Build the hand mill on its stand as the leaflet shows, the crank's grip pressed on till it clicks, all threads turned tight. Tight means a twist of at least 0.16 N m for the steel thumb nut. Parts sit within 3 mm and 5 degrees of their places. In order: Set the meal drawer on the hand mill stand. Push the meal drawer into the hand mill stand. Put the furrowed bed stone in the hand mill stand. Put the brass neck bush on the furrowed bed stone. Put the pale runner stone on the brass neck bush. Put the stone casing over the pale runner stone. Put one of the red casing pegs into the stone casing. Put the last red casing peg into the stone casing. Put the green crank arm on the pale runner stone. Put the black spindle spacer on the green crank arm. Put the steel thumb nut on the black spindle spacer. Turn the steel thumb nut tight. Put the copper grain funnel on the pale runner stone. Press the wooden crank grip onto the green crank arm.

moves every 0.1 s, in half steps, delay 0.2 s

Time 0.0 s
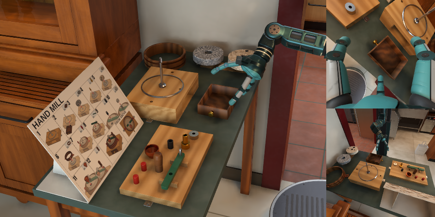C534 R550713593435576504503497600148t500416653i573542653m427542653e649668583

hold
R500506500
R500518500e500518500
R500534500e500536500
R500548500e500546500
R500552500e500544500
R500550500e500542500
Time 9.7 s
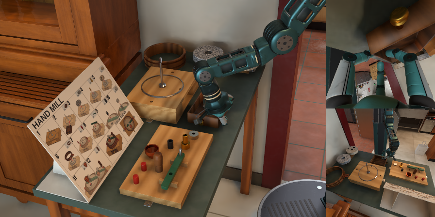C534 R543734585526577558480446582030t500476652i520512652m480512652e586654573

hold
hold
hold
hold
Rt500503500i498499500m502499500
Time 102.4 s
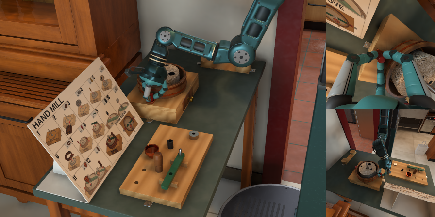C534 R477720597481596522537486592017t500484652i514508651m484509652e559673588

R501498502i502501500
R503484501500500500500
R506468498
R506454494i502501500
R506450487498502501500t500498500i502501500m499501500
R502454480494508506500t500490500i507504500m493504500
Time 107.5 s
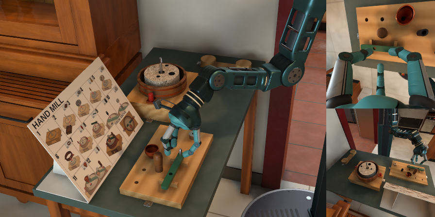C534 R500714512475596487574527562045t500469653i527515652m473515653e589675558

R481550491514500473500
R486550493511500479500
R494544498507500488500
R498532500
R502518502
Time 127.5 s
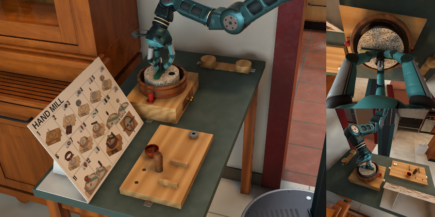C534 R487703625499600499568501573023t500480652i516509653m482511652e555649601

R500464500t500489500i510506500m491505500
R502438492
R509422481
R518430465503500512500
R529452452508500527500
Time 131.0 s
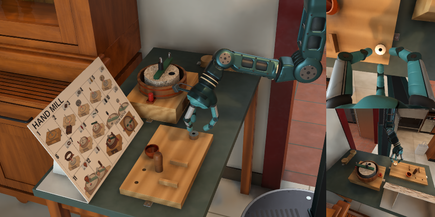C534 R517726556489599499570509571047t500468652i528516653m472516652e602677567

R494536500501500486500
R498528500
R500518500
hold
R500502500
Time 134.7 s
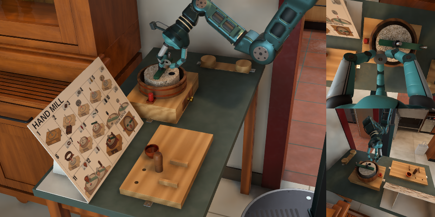C534 R492691612467594511566515574027t500478652i518511652m480512652e577670585

R475496549486500461500
R488504525491500477500
R498502508
hold
R500500498
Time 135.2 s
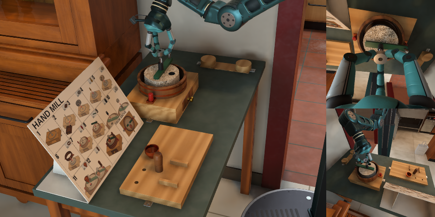C534 R487688625501600499568500573027t500478652i518511652m480512652e553647602

hold
hold
hold
R500508502
R498516502
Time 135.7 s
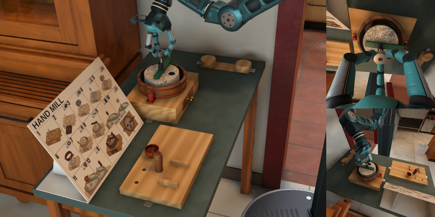C534 R487688624500600500568500573027t500478652i518511652m480512652e553647602

R500520500
R500516500
R500516500
R500516500
R500516500
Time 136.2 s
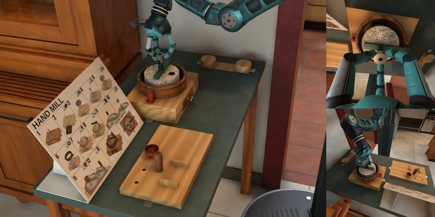C534 R487692625500600500568500573027t500478652i518510652m480512652e553647602

R500514500
R500510500
Ri482489490m519488489
hold
hold
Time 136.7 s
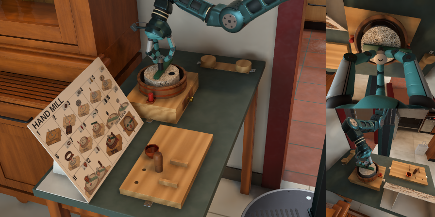C534 R487695624500600500568500573027t500478652i518510651m480512652e554648602

R500504502500540500500t500517492i479488489m522486488
R500504502500580498500t500518491i479487488m522486487
R500504502502600500500m523486487
R500506502502602500500t500514494i483490492m517489491
R502504502500602500500t500505499i494497498m506496498
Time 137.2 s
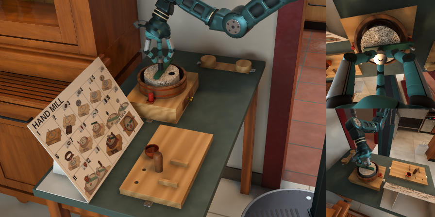C534 R487695625501600500593500536027t500479651i518510652m480512651e558654597

R502506502500596500500t500499500i501500500m499500500
R500506500500564500500t500499500
R500508498502518500500t500498500i501501500m499501500
R500504498500458500500t500498500i502501500m499501500
R500502500500412500500t500498500
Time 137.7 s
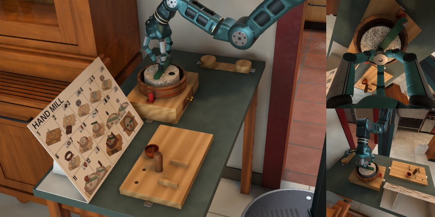C534 R487696625500600500597500474031t500477652i520511652m478513652e560658591

R500500502500390500500
R500500502500384500500i502501500
R498498502500384500500t500499500
R498498500498384500500t500502500i498499500m502499500
R498498500498386500500t500504500i496498500m504498500
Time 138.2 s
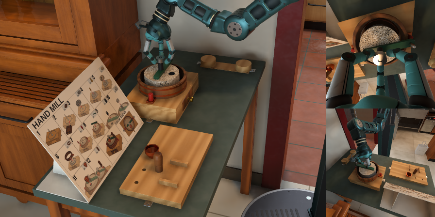C534 R487696625501600501584499554035t500474652i522513652m477513652e557653598

R498500502498394502500
R500500500498430502500t500499500i496498500m504498500
R502500500500476500500t500499500i496498500m499500500
R502500500502536500500t500502500i499500500m501499500
R500500500500582500500t500509497i491495496m509495496
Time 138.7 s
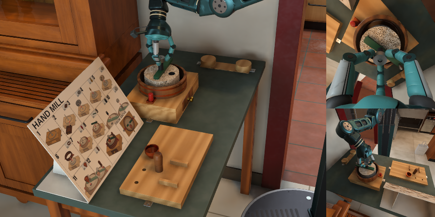C534 R487696624500600500518500598031t500475653i519511653m479512653e546635606

R502500498500608500500t500516494i484491491m519489491
R502500498500614500500t500521490i476486485m526485485
R500500498500616500500t500518491i479488487m522487487
R500500498500616500500t500516493i481489489m520489489
R500498498500616500500t500506497i492495496m509495496
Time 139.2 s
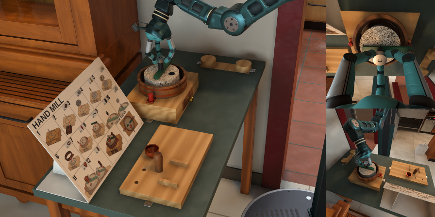C534 R487696625501600500582499557027t500477652i517510652m480511652e555650600

R498498498502612500500t500499500i501500500m499500500
R498498498502578502500t500498500i501501500
Rt500498500i501501500m499501500
R500500500500470498500t500497501i501501500m498501500
R500502500500418498500t500497500i502501499m497502499
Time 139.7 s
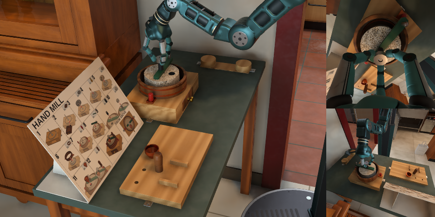C534 R487696624500600500597500474031t500476652i520511653m478512653e560658591

R500502502500390500500m498501500
R500500502498384500500
R500498500498384500500i502501500
R498498500498384500500t500501500i500500501m501499500
R498500500500386500500t500504500i497498501m504497500
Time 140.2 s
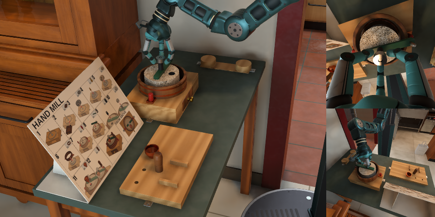C534 R487696625501600500587499550037t500473652i522513652m476514652e558654597

R498500502500390502500
R500500500498422502500t500504500i496498500m504498500
R500498500498466500500t500499500i495497500m502499500
R500500500500524498500t500499500i495497500m500500499
R500500500502574500500t500506498i493496497m508495497
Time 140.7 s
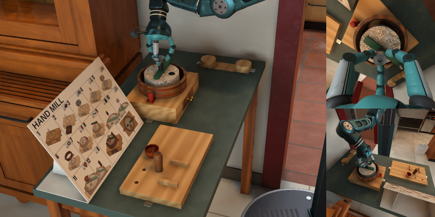C534 R487696624500600500518500598031t500476653i520511653m479512653e546636606

R502500500500602500500t500514495i485492491m517490492
R502500498500614500500t500520491i478488485m524486486
R502500498500616500500t500520491i477487485m525486486
R502498496502616502500t500519491i479488486m524486486
R500498496502616500500t500509497i489494495m512493495
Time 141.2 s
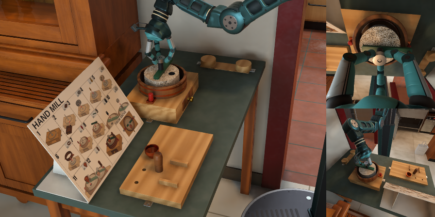C534 R487696625501600500580499560027t500477652i517510652m480512652e554649601

R500498496502618500500t500499500i500500501m500500501
R498498498502588502500i501500500m499501500
R496498498502542502500t500498500i501501500m498501500
R496500498502482500500t500498500i501501499m498501499
R498502500500428498500t500497500i501501499m498501500
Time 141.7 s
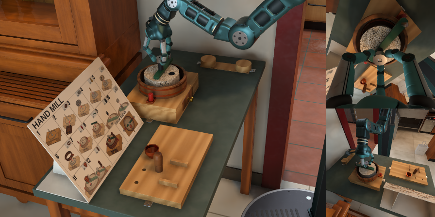C534 R488696625500600499597500475031t500475652i519511653m478513653e560658592

R500500502500396500500t500498500m498501500
R500498502500386502500i500500499
R500500500500384502500
R498500500500384500500t500501500m501499500
R498498502498386500500t500505500i497498501m505497500
